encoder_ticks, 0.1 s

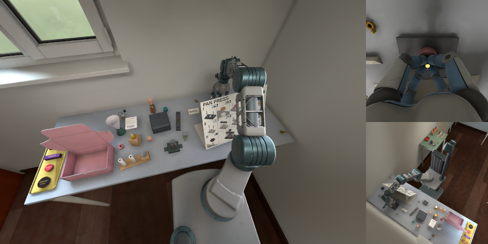R joints 42 -36 53 66 1 61 121, 679 -166 866, 0 0 -100, -61 -79 1, 9, tips 0 -12 158, 14 0 157, 0 16 158, -14 0 157. Torso joints 593. Base. Head -6 54. Camera 12 156 1555, 58 -6 -81, -10 -100 0
2524,1642,2650,2798,2055,2746,3421,9,0,-12,158,14,0,157,0,16,158,-14,0,157,593,0,0,2048,1984,2667

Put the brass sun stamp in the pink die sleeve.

2524,1642,2651,2798,2055,2745,3421,18,0,-18,158,20,0,157,0,21,158,-19,0,157,593,0,0,2048,1984,2667
